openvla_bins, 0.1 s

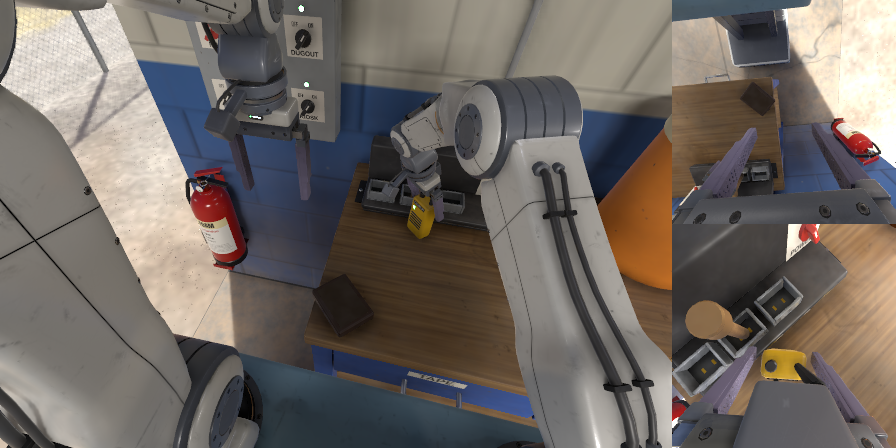R 223 -48 804, 33 48 81, 48 66 -58, 80. L -90 -57 499, 0 66 75, -97 -17 15, 80. Camera 1569, 0 -66 -75

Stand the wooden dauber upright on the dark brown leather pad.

128 128 128 128 128 128 127 128 128 128 128 128 128 255
